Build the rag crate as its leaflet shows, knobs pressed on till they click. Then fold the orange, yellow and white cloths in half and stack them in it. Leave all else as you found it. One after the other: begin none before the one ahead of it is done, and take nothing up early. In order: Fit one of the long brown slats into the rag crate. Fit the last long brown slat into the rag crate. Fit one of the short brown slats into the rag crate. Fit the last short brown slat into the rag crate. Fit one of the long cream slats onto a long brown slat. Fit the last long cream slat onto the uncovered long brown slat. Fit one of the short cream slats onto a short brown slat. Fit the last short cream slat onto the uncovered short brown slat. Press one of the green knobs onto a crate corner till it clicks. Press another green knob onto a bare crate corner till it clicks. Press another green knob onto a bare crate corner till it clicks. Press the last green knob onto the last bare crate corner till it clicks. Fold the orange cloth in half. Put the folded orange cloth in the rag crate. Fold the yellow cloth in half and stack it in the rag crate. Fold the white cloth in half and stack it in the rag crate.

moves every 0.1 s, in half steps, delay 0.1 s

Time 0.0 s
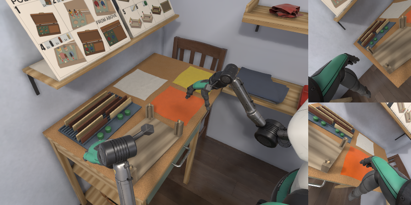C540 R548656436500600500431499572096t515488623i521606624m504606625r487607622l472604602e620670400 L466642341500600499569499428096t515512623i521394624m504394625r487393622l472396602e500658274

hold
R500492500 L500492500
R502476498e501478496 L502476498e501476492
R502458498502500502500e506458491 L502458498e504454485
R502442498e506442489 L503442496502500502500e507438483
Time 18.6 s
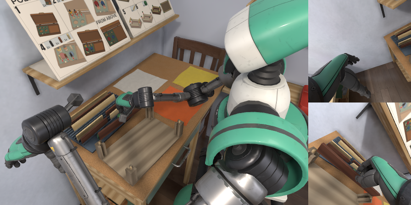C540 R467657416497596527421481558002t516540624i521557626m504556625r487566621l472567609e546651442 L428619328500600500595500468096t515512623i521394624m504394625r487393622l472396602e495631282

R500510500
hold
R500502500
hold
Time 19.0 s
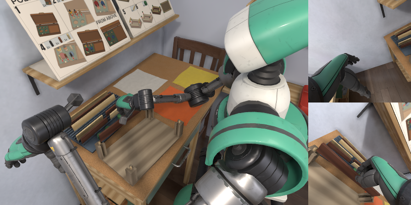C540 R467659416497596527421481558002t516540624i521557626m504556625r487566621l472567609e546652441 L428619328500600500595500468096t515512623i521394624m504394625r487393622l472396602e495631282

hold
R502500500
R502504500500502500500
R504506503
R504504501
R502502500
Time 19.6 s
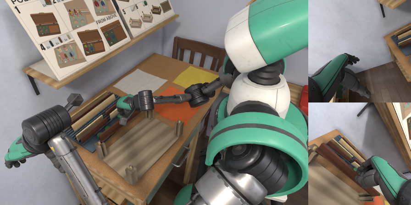C540 R468660417497596527421481559002t516540624i521557626m504556625r487566621l472567609e547652442 L428619328500600500595500468096t515512623i521394624m504394625r487393622l472396602e495631282

hold
hold
R500498500
hold
hold
hold
R500498500
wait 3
R500500500
R502504500
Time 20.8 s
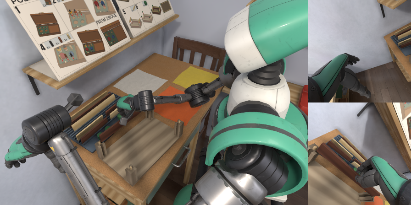C540 R467660417497596527421481559002t516540624i521557626m504556625r487566621l472567609e547652442 L428619328500600500595500468096t515512623i521394624m504394625r487393622l472396602e495631282

R502506500e503498507
R500508500
R500510500
R502516500
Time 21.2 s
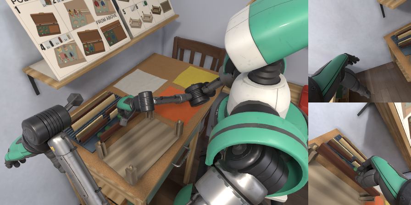C540 R467662417497596527421481559002t516540624i521557626m504556625r487566621l472567609e548652442 L428619328500600500595500468096t515512623i521394624m504394625r487393622l472396602e495630282

R502516500
R500518500500500502500
R500520500
R502524500
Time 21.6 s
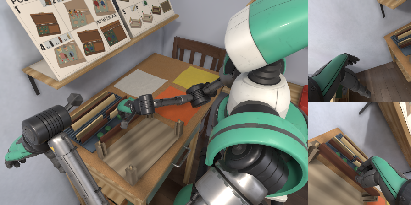C540 R467665416496596527421481559002t516540624i521557626m504556625r487566621l472567609e549653442 L428619328500600500595500468096t515512623i521394624m504394625r487393622l472396602e495631282

R502524500
R500524500
R500524500
R500524500
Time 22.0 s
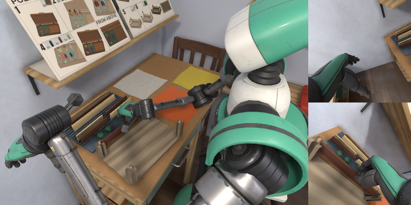C540 R468671417496596527421481559002t516540624i521557626m504556625r487566621l472567609e551655442 L428619328500600500595500468096t515512623i521394624m504394625r487393622l472396602e495631282

R500524500
R502524500
R502522498
R500520498
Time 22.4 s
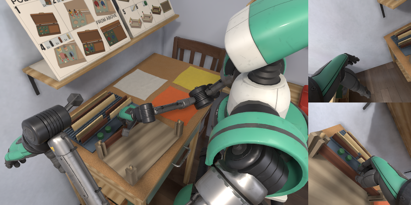C540 R468676417496596527421481559002t516540624i521557626m504556625r487566621l472567609e553656442 L428619328500600500595500468096t515512623i521394624m504394625r487393622l472396602e495631282

R500518500
R500516500
R500514500
R500510500
